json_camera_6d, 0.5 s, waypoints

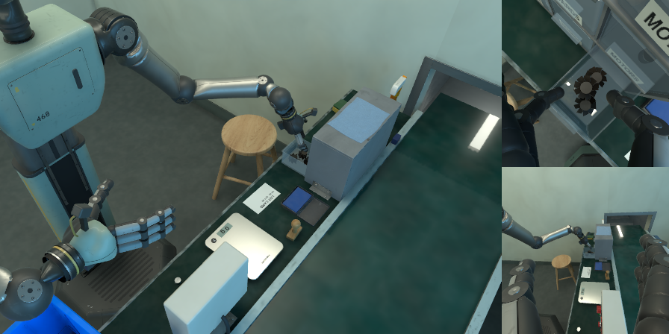R -212 67 784, 52 -52 67, 85 41 -34, 126, tips 0 -75 145, 23 74 147, 0 74 147, -23 74 147. L 199 -98 1600, 43 58 69, 5 75 -66, 53, tips 0 36 145, 23 -97 134, 0 -35 146, -23 -97 134. Camera 1253, 3 -65 -76
{"right": {"position": [-0.212, 0.067, 0.784], "rotation": [0.097, -0.749, -0.655, 0.846, 0.409, -0.342], "gripper": 0.126, "thumb": [0.000, -0.075, 0.145], "index": [0.023, 0.074, 0.147], "middle": [0.000, 0.074, 0.147], "ring": [-0.023, 0.074, 0.147]}, "left": {"position": [0.199, -0.098, 1.600], "rotation": [0.902, -0.317, -0.294, 0.050, 0.752, -0.658], "gripper": 0.053, "thumb": [0.000, 0.036, 0.145], "index": [0.023, -0.097, 0.134], "middle": [0.000, -0.035, 0.146], "ring": [-0.023, -0.097, 0.134]}}

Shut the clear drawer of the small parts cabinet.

{"right": {"position": [-0.213, 0.066, 0.784], "rotation": [0.097, -0.749, -0.655, 0.846, 0.409, -0.342], "gripper": 0.126, "thumb": [0.000, -0.075, 0.145], "index": [0.023, 0.074, 0.147], "middle": [0.000, 0.074, 0.147], "ring": [-0.023, 0.074, 0.147]}, "left": {"position": [0.160, -0.128, 1.611], "rotation": [0.777, -0.291, -0.559, -0.222, 0.703, -0.675], "gripper": 0.055, "thumb": [0.000, 0.037, 0.145], "index": [0.023, -0.102, 0.129], "middle": [0.000, -0.035, 0.146], "ring": [-0.023, -0.102, 0.129]}}
